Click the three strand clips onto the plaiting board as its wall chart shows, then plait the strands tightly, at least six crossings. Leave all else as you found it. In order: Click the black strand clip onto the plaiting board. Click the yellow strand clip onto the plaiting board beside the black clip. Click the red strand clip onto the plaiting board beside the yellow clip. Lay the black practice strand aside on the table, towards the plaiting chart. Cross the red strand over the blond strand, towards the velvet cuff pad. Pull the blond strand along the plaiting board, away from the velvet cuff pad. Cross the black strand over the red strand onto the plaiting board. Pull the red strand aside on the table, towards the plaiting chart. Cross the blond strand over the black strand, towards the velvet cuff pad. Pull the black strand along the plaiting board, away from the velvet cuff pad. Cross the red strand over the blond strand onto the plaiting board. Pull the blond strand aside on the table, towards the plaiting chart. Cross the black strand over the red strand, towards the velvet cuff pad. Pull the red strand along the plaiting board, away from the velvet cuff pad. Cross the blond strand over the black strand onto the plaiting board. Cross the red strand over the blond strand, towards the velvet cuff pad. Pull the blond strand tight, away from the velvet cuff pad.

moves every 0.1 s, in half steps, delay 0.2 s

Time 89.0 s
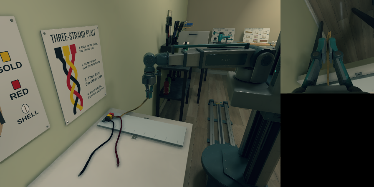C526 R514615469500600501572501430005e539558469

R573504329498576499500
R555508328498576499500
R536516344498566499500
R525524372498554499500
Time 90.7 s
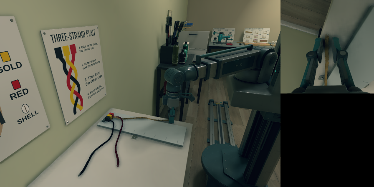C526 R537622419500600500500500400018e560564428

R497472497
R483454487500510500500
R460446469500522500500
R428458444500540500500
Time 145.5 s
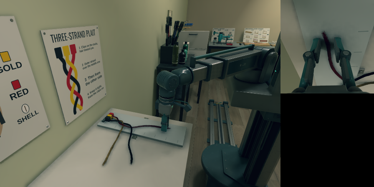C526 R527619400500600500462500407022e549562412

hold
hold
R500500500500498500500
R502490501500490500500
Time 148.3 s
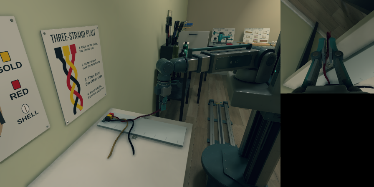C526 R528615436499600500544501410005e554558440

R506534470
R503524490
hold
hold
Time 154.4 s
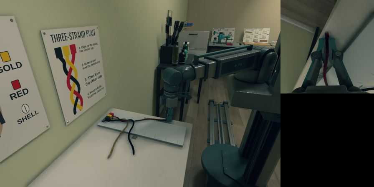C526 R534622420500600500513500401005e557564429

hold
hold
hold
R500496500
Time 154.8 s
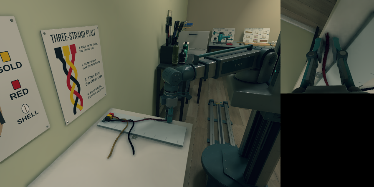C526 R534622420500600500513500401018e557564429

R500484500
R495470497500504500500
R479452484500516500500
R457446466500536500503
R425462439500562500500
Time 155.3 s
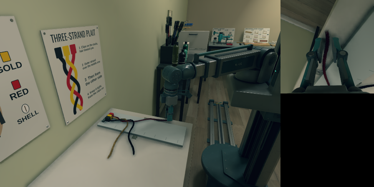C526 R534619419500600500512500401018e557562429

R397484418500582500504
R382500403500594500500
R377504400500600500500
R377504400500602500500
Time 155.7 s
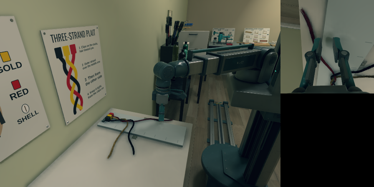C526 R521613409500600500475500403022e546556421

R377506400498602499504
R377506400498602499500
R377506402499600502500
R379504400499600502500
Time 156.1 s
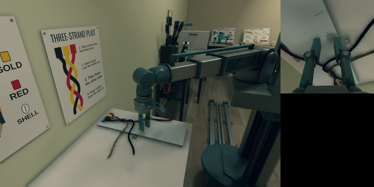C526 R500614391500600500424501434026e524557404

R382504403499598502503
R391504412500592500500
R406504426500578500500
R432502445500556500500
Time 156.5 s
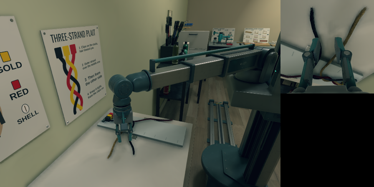C526 R479614374500600500401500488029e503557388

R458502464499536502500
R480500482499518502500
hold
hold
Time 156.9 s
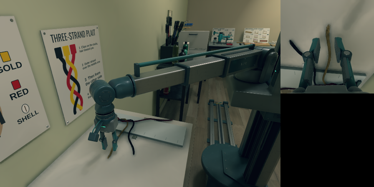C526 R467615365500600501402500521029e489558377

hold
hold
R500514500500502500500
R501530498
R502542499500504500500
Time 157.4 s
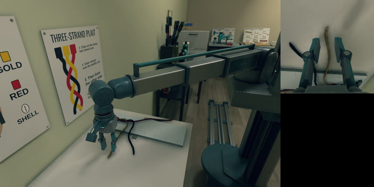C526 R467615364500600500403500522029e489558376

R502542499500504500471
R502530501
hold
hold
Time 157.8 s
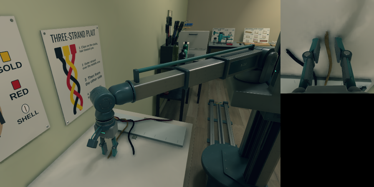C526 R467621364500600500403500525028e489563376

hold
hold
hold
hold
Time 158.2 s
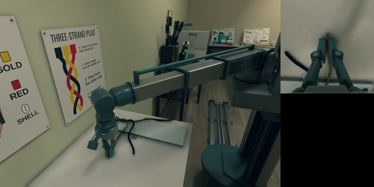C526 R467622364500600500403500525005e489565376

R500500500
R499488502500504500500
R505472503500506500500
R528452503500496500500
R562442500500478500500
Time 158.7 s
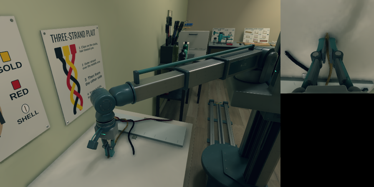C526 R467622364500600500403500526005e489564376

R608448497500446500500
R646462501500418500500
R669482517500400500500
R676492537500392500500
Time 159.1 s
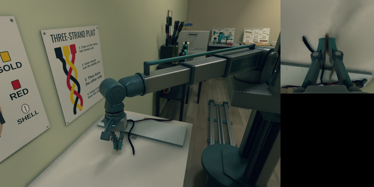C526 R479613364500600500400500508005e498557377

R669498566501388498500
R656500592501388498500
R635504618501388498500
R614510633501392498500
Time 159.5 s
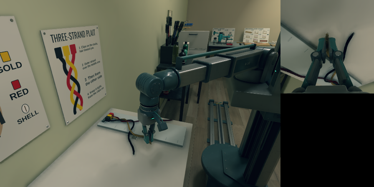C526 R509611372499600500416499446005e527555384

R588522630501404498500
R564532612501420498500
R538538576500446500500
R520538542502470501500
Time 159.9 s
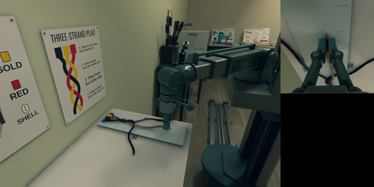C526 R528613394500600500462499407005e548556404

R506526516
hold
hold
hold
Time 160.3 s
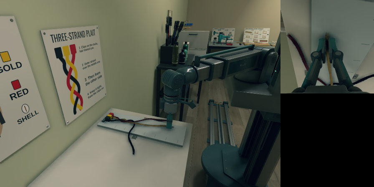C526 R532619402500600500480500402005e554561414

hold
hold
R502500501500500500513
hold
R500498500
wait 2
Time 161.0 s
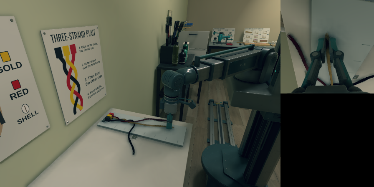C526 R532619402500600500480500402009e554561413

R500490500
R501480502500498500500
R505470522500490500500
R508470548500478500505
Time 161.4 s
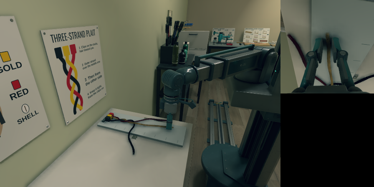C526 R531619402500600500480500402018e554561413

R512480573500468500500
R515496586500462500505
R512506573500466500500
R509508554500476500500
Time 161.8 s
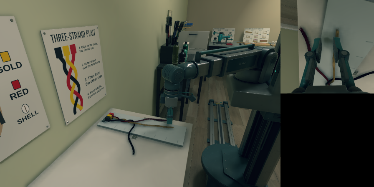C526 R533614408500600500490500400023e555557419

R505504528500486500500
R503502513
hold
hold
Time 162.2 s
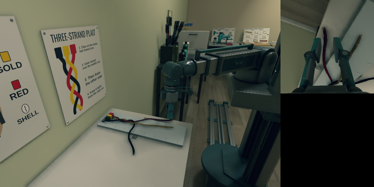C526 R534615419500600500507500400024e558558429

hold
R500516500
R498530499
R498542499500498500500
R498542499500498500476
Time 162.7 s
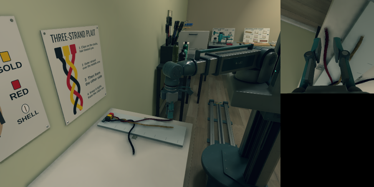C526 R534615419500600500508500400024e558558429

R500530500
hold
hold
hold
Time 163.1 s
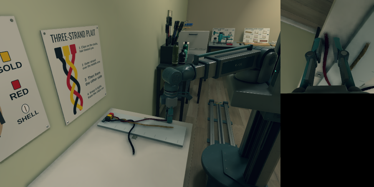C526 R534622419500600500509500400017e557564429

hold
R500500500500498500500
R498490499500494500500
R497476497500490500500
